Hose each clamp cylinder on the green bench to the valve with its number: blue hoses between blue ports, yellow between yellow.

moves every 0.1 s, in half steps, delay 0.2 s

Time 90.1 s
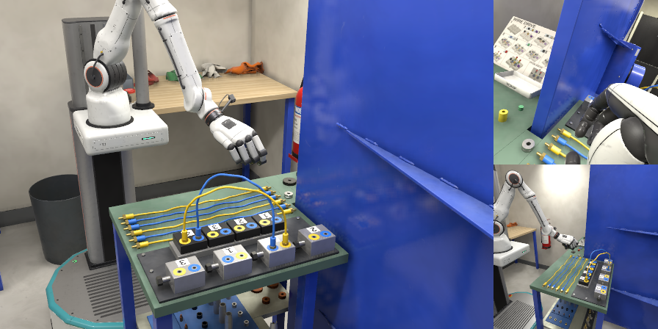C524 R511670623542591499553474419013t524543654i524591656m509561605r486557594l470555585e418531666

R494560522508508498500
R495544513
R497522505
hold
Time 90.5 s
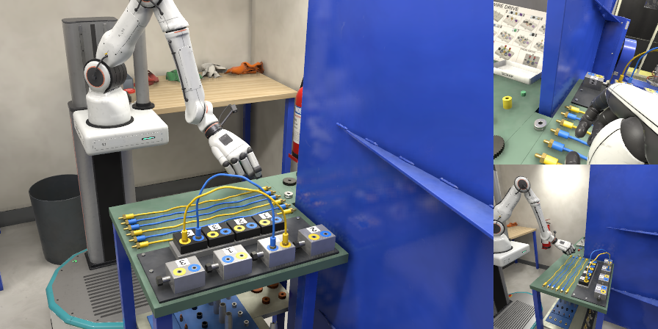C524 R510684629545589504542483411013t524543654i524591656m509561605r486557594l470555585e429538665

hold
hold
R505520503t500502500i500497500
R513542505t500504500i501495500
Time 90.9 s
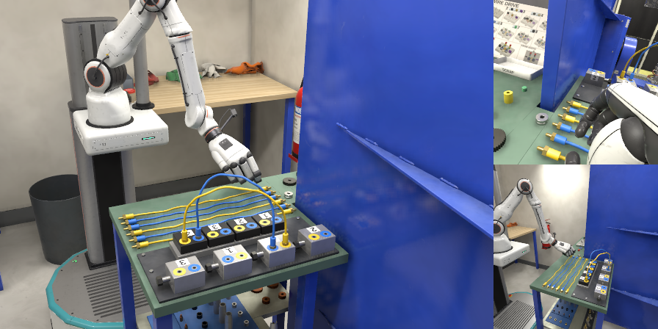C524 R510687630545589504543483411013t524543654i524591656m509561605r486557594l470555585e432540665

R512548507
R507536504t500503500i501495500
R501524503t500502500i500495500
R499514502t500502500i500495500
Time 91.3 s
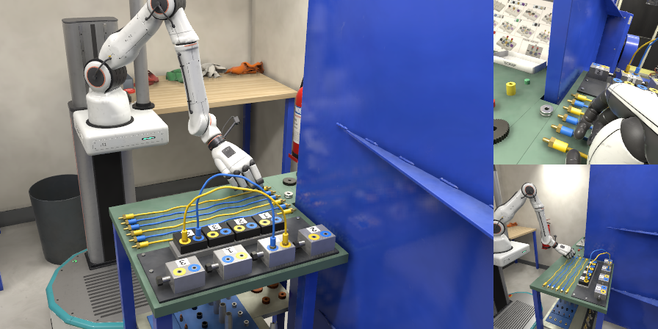C524 R512694631545589505543483411008t524546655i525587657m509561605r486557594l470555585e438546664

R497506501t500503500i500495500
R498504499t500503501i501495500
Ri501495500
Rt499503501i501494500
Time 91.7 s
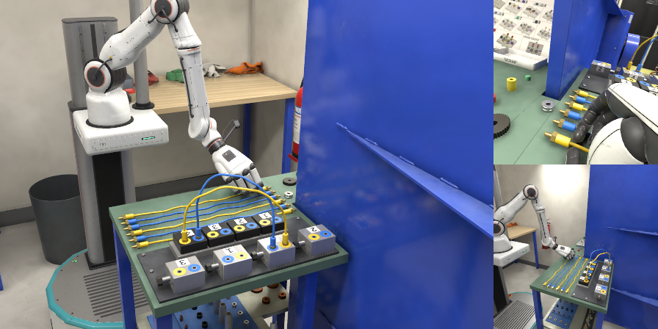C524 R512698631545589505543483411001t525549654i526581657m509561605r486557594l470555585e441549663

Rt499503501i500494500
Rt498503500i500494499
Rt499503500i501495498
Rt499504500
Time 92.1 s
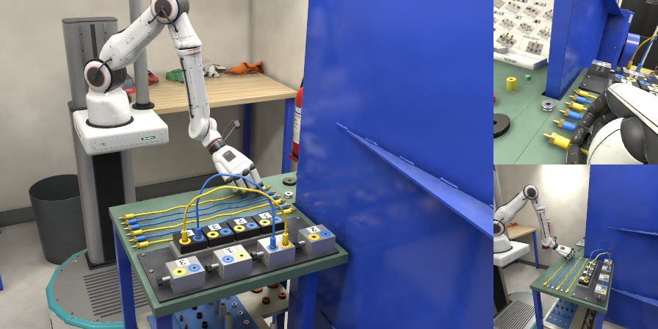C524 R512698631545589505543483411000t526553654i527575657m509561605r486557594l470555585e441549663

Rt499499500i500499499
Rt500509496i502490494m500500498r500501498l501501498
R497500501498498499500t502518490i504481487m500500495r500500496l501501496
R495468502496488495500t503525486i505476483r500500496
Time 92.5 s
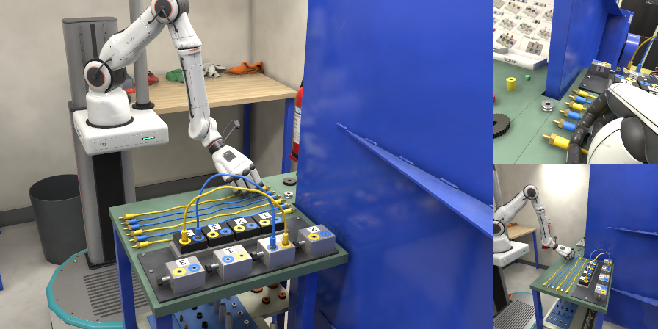C524 R512698631545589504543483411000t526554655i527575657m509561605r486557594l470555585e441549663

R494426503492476493500m500500495r500500496l501501496
R491402500488468493500m500500496r500500496l501501496
R490402497483466493500i506476483m500500496r500500496
R491410495482468492500m500500496r500501496l500500497
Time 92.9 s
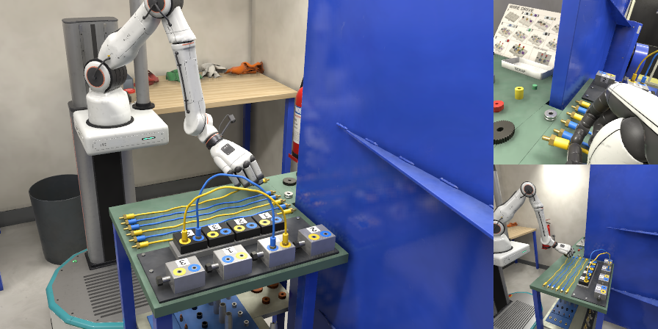C524 R512688631547588506552478418000t525555654i527574657m509562599r486557589l470557580e436544662

R491412495481468494500m500500496r500501496l500500497
R488412493481468494500m500500496r499501496l500501497
R487410490479468493500t503525485i506475482m500500496r499501496l500501497
R484414491479470493500m500501497
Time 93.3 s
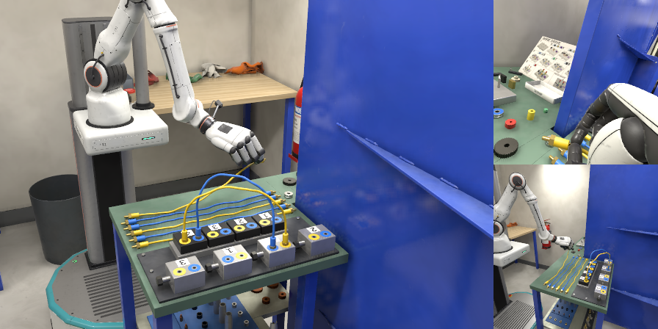C524 R511669630550587505569464437000t525555654i527574657m509562594r486558584l470557575e420533662

R485414494477472492500m500502498r500502498l500501498
R481412496476472493500m500502498
R479414497475472495500r500502499l500501499
R477414496473474494500r499502499
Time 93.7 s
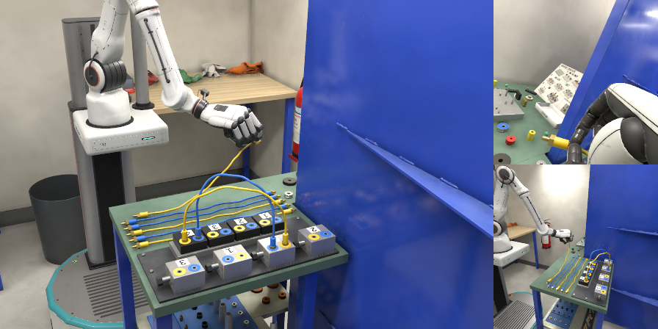C524 R508651629553585501578451460000t525555654i527573657m509563590r486559580l469559573e405526665

R474416497472476493500
R473416494471478495500
R472416489468482496500
R471424470465488496500
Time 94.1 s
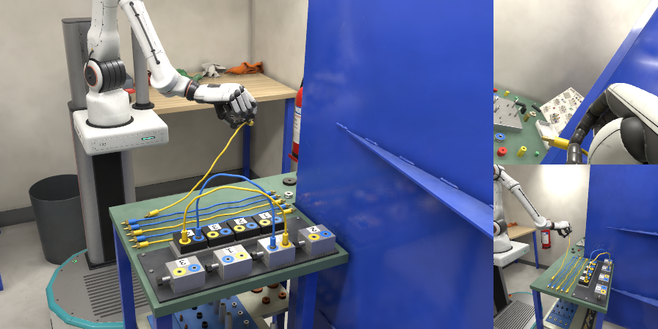C524 R504635628557582495581443483000t526555654i527573657m509564589r485561579l469559572e390521673

R471434449464494498500
R479460426465500501500
R489488406466504504500
R497516400466504508500
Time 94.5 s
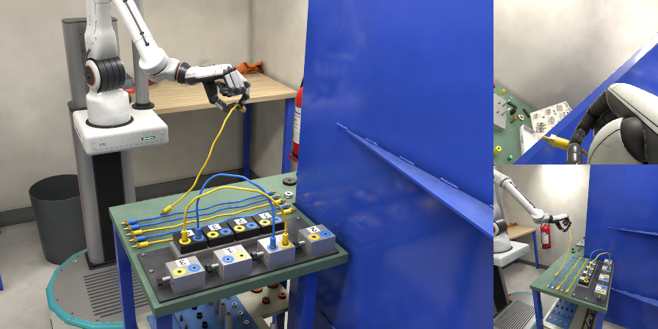C524 R498618619560577477580440508000t526555654i526573657m509564589r485561579l469560572e379520682

R500532399465502510500
R499542403466502511500
R498548405465504513500
R496552410465502513500
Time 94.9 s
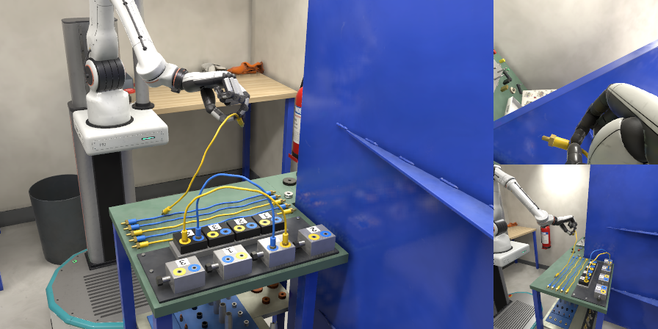C524 R498620600555573459583448520000t526555654i526573658m509564589r485561579l469560572e385520674

R492558413465502513500
R491564414466502515500
R490566421468502516500
R488570424470500517500
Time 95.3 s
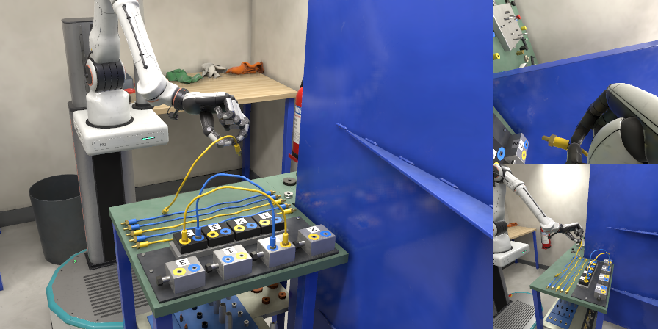C524 R497632578548565442587462530000t526555654i526573658m509564589r485561579l469560572e395525660

R488576427469498519500
R499582433470498517500
R508588440472496517500
R520580456479496513500
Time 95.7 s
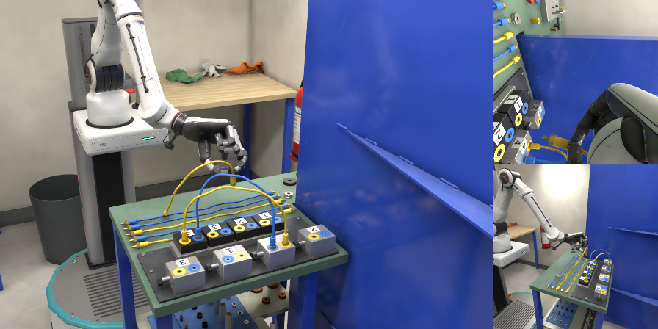C524 R494649558540555427591485539000t526555654i526573657m509564589r485561579l469560572e403532645

R525564473485496510500
R524544486492498507500
R518532492496500503500
R511516497
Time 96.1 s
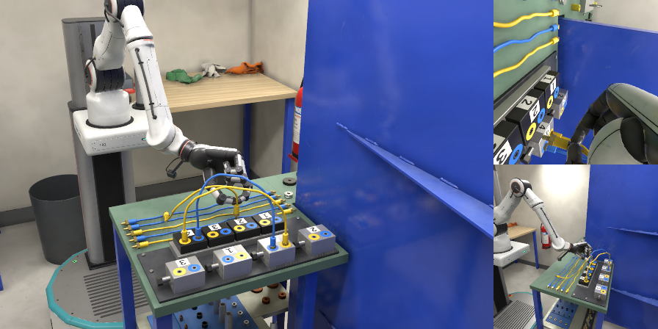C524 R499665549538548421590499543000t526555654i526573658m509564589r485561579l469560572e412544632

R503504502
R501496503
Rt502522487i505478484
Rt501518490i504481487m500501498r500501498l500501499
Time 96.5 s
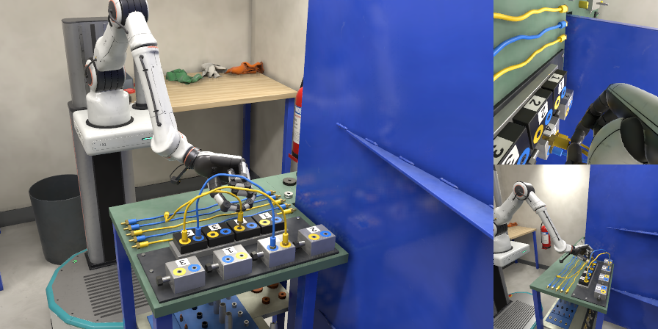C524 R501669548538547420590500543000t526555654i526573658m509564589r485561579l469560572e415548630

Rt500514493i503485490m500501497l500501498
R496500503t500512494i503487492m500500499l500500499
R495504504
R495504504m500499502r500500501l501499501
